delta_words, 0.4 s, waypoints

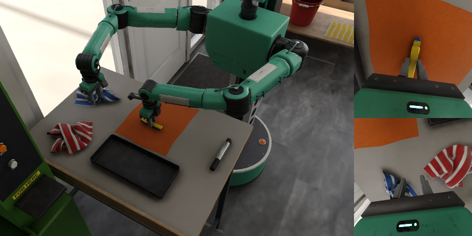R -370 1010 1019, -1 100 1, -50 0 -87, 39. L -119 1113 962, 0 100 1, 50 -1 87, 20. Base. Camera 1941, 0 75 66, 100 0 0

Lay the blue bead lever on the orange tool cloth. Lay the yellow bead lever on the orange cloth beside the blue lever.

R right 0 L right 0 open 18 B500500500
